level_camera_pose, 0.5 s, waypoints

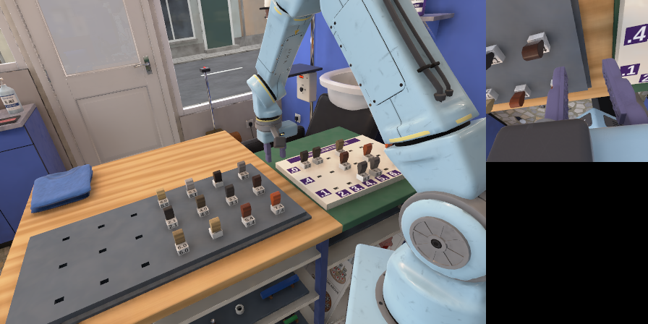R 38 372 694, -1 100 0, 91 0 41, 34. Base. Camera 495, -5 48 88, 99 10 0
R509593424499600500591500541034 B500500500

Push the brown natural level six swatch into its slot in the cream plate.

R477595392499600500590501543034
